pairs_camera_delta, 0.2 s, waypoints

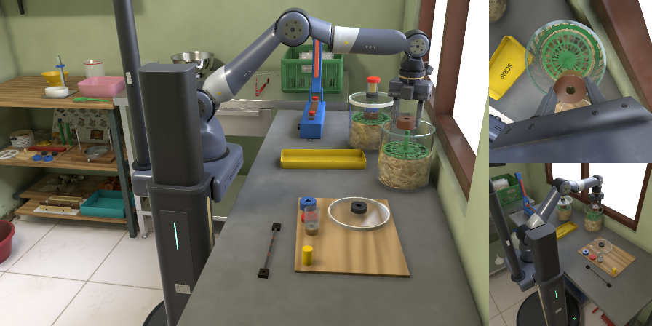R 479 -125 1350, 4 91 42, 84 20 -51, 53. Base. Camera 681, -5 -91 -41

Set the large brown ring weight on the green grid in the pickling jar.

position x=+13 y=+0 z=+22 rotation rx=+0.0 ry=-0.1 rz=-0.1 grip=-10 | base forward=+0 left=+0 turn_left=+0.0
